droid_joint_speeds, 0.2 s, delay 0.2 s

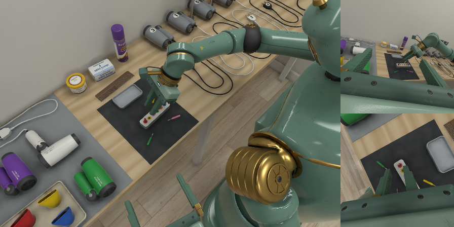R joints 83 -8 -73 81 -143 90 -19, 477 206 100, 12 48 -87, 97 -25 0, 28. L joints -38 6 95 143 -66 79 -64, 224 410 263, 95 -31 -7, -30 -95 11, 110. Torso joints 234. Camera 107 493 816, 37 -38 -85, -70 -72 2

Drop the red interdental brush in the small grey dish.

[0.15, -0.20, -0.23, -0.41, 0.22, -0.09, -0.04, 0.75, 0.00, -0.01, -0.02, -0.01, -0.01, 0.01, -0.02, 0.00, 0.005]
